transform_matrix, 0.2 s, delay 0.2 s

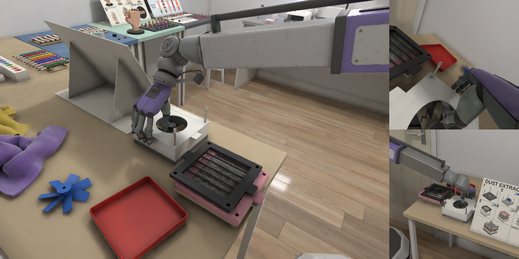R 740 113 819, -5 7 -100, 4 100 7, 49, tips 15 15 122, 21 79 123, 4 79 123, -12 80 120, -28 85 106. Base. Camera 391 517 1216, 40 -71 -58, -85 -52 5
matrix: -0.998 0.039 -0.049 0.740 0.036 0.997 0.070 0.113 0.052 0.069 -0.996 0.819; gripper: 0.049; thumb: 0.015 0.015 0.122; index: 0.021 0.079 0.123; middle: 0.004 0.079 0.123; ring: -0.012 0.080 0.120; little: -0.028 0.085 0.106
base: 0.000 0.000 0.000

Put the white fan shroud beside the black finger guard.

matrix: -0.998 0.039 -0.049 0.739 0.036 0.997 0.070 0.114 0.052 0.069 -0.996 0.819; gripper: 0.038; thumb: 0.015 0.019 0.122; index: 0.021 0.071 0.123; middle: 0.004 0.071 0.123; ring: -0.012 0.072 0.120; little: -0.028 0.079 0.107
